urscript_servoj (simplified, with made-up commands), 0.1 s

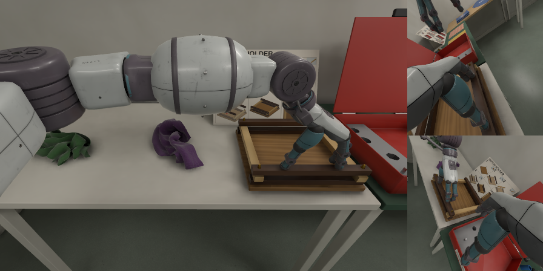R joints 152 92 -93 103 111 -79 -26, 602 -552 231, 1 0 -100, 77 64 0, 119, tips 21 -12 152, 30 128 154, 6 128 155. L joints 131 12 -91 97 96 -52 -2, 634 -279 87, 0 -1 -100, -6 100 -1, 118, tips 20 12 152, 29 -127 154, 5 -126 154. Torso joints 268. Base. Head 0 35. Camera 266 2 434, 82 0 -58, 0 -100 0
right: servoj([2.6559, 1.6027, -1.6256, 1.7914, 1.9378, -1.3718, -0.4597])
right: rq_move(0)
right: set_thumb([0.021, -0.012, 0.152])
right: set_index([0.030, 0.128, 0.154])
right: set_middle([0.006, 0.128, 0.155])
left: servoj([2.2846, 0.2055, -1.5909, 1.6875, 1.6673, -0.9066, -0.0383])
left: rq_move(1)
left: set_thumb([0.020, 0.012, 0.152])
left: set_index([0.029, -0.127, 0.154])
left: set_middle([0.005, -0.126, 0.154])
set_torso([0.268])
set_base([0.000, 0.000, 0.0000])
set_head([-0.0005, 0.6195])

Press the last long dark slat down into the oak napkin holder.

right: servoj([2.6553, 1.5992, -1.6264, 1.7851, 1.9392, -1.3718, -0.4624])
right: set_thumb([0.021, -0.012, 0.153])
left: servoj([2.2777, 0.2042, -1.5976, 1.6870, 1.6586, -0.9091, -0.0380])
left: rq_move(6)
left: set_thumb([0.023, 0.011, 0.153])
left: set_index([0.031, -0.127, 0.155])
left: set_middle([0.006, -0.128, 0.154])
set_base([0.000, 0.000, -0.0001])
set_head([0.0008, 0.6195])
